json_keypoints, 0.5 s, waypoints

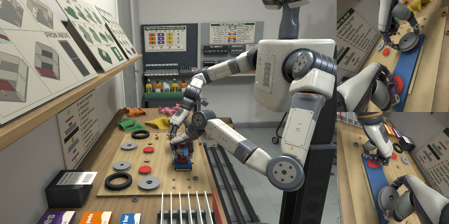R 471 -82 69, -7 -6 -100, 81 59 -9, 64, tips 15 7 124, 23 86 126, 7 87 125, -10 43 56, -22 42 51. L 478 70 37, 4 6 -100, -77 64 1, 8, tips 18 -30 107, 19 -61 108, 7 -45 63, -10 -43 56, -22 -42 51. Base. Camera 550 966 522, -2 -96 -29, -100 3 -2
{"right": {"points": [478.9, -74.6, 188.8, 436.9, -106.3, 73.0, 505.0, -56.9, 65.5], "thumb": [15.2, 7.2, 124.2], "index": [23.2, 86.4, 125.6], "middle": [6.7, 87.1, 125.4], "ring": [-10.3, 42.9, 55.7], "little": [-22.2, 41.8, 51.1]}, "left": {"points": [473.5, 62.4, 156.8, 467.7, 78.9, 37.3, 488.8, 61.3, 37.0], "thumb": [17.8, -30.5, 106.9], "index": [18.7, -61.3, 108.2], "middle": [6.6, -44.7, 62.9], "ring": [-10.3, -42.7, 55.5], "little": [-22.1, -42.0, 50.6]}, "base": [0.0, 0.0, 0.000]}

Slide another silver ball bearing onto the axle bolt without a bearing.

{"right": {"points": [481.8, -73.0, 180.4, 443.5, -101.7, 64.9, 499.9, -60.9, 57.3], "thumb": [16.1, 19.2, 124.4], "index": [22.6, 81.5, 125.6], "middle": [6.4, 79.6, 125.1], "ring": [-10.6, 42.3, 56.0], "little": [-21.7, 41.9, 51.3]}, "left": {"points": [473.1, 63.1, 157.5, 464.2, 80.9, 37.8, 492.3, 59.2, 37.8], "thumb": [17.7, -24.2, 108.0], "index": [18.2, -67.1, 108.3], "middle": [6.6, -44.7, 62.8], "ring": [-10.4, -42.9, 55.2], "little": [-21.7, -42.0, 50.6]}, "base": [0.0, -0.1, 0.000]}
